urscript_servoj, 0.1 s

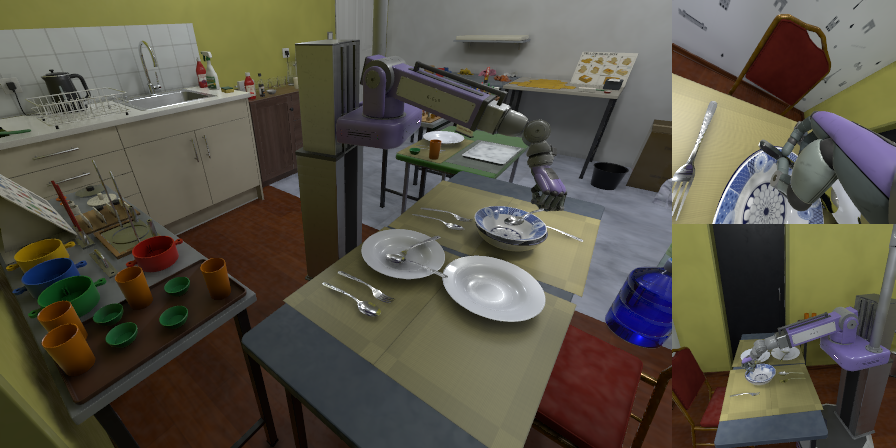R joints 7 76 34 -30 -53 45, 613 -138 99, -12 -7 -99, 75 -66 -5, 0, tips 18 37 104, 20 56 104, 6 34 78, -9 29 72, -17 31 63. Torso joints 693. Base. Camera 482 -1178 609, -41 74 -53, 88 47 -3
servoj([0.1264, 1.3204, 0.034, -0.5247, -0.9285, 0.7835])
rq_move(255)
set_thumb([0.018, 0.037, 0.104])
set_index([0.020, 0.056, 0.104])
set_middle([0.006, 0.034, 0.078])
set_ring([-0.009, 0.029, 0.072])
set_little([-0.017, 0.031, 0.063])
set_torso([0.693])
set_base([0.000, 0.000, 0.0000])

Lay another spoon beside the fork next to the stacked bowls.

servoj([0.0452, 1.3353, 0.064, -0.6022, -1.0880, 1.0167])
set_thumb([0.018, 0.040, 0.102])
set_index([0.020, 0.052, 0.101])
set_ring([-0.009, 0.029, 0.071])
set_little([-0.017, 0.031, 0.064])
